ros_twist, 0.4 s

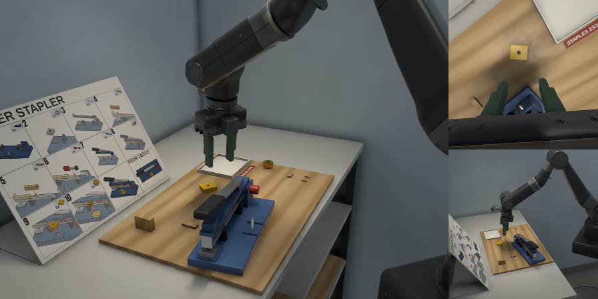R 560 285 951, 8 2 -100, 29 -96 0, 47. Base. Camera -324 558 1349, 88 -28 -38, -31 -95 -1

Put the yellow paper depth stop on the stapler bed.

twist: {linear: {x: 0.074, y: 0.040, z: -0.101}, angular: {x: 0.01, y: -0.03, z: -0.29}}
gripper: {position: 0.047}
cmd_vel: {linear: {x: 0.000, y: 0.000}, angular: {z: 0.000}}
